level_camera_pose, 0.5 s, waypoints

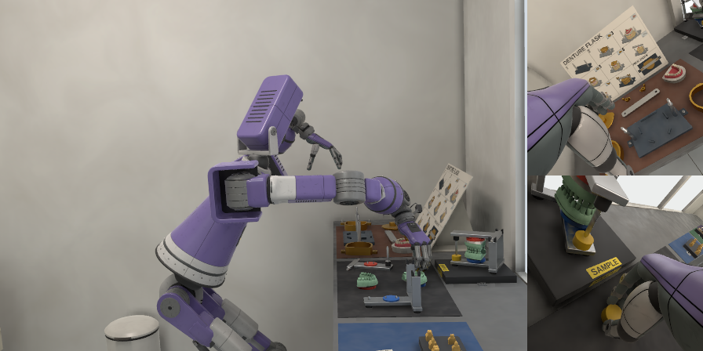R 467 539 1791, 0 100 0, 32 0 -95, 21, tips 14 29 124, 21 64 126, 4 66 125, -13 58 122. L 224 266 2285, 0 100 0, -99 0 11, 96, tips 15 12 123, 21 -106 124, 4 -106 125, -13 -107 122. Base. Camera 558, -1 12 99, 100 6 0
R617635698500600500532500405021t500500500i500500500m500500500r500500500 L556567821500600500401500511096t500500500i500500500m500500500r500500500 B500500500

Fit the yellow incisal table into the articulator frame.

R615629695500600499538499408006t503515496i500490497m500496499
